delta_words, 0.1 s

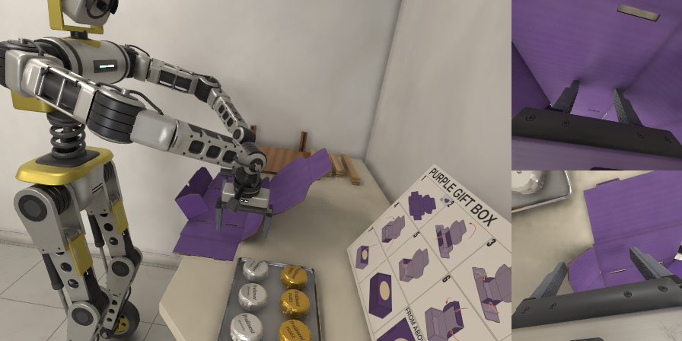R 7 438 722, -2 99 16, -100 -3 9, 110. L -24 453 914, -6 88 -47, 99 0 -12, 59. Base. Camera 1311, 3 35 93, 100 -10 0

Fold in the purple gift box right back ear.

R left 31 up 9 away 6 tipright 3 close 8 L left 2 down 9 away 1 tipaway 1 open 1 B500500500
